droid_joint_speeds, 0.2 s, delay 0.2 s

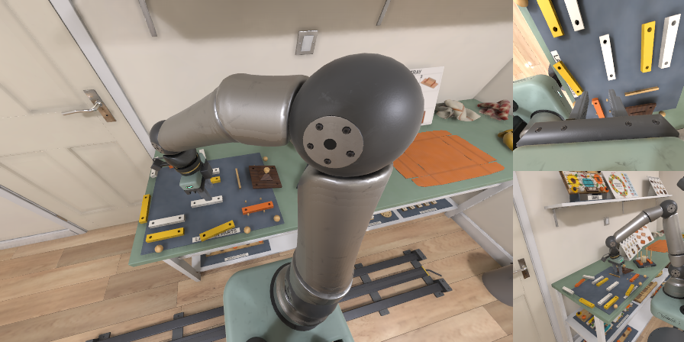R joints 1 8 44 116 -14 67 -32, 349 215 128, -2 -18 -98, 99 -16 1, 37. Torso joints 380. Base. Camera 8 133 588, 64 -15 -75, -22 -98 0

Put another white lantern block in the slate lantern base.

[-0.67, 0.58, 0.02, -0.48, -0.39, 0.17, 0.44, 0.66, 0.000, 0.000, 0.000, 0.00]
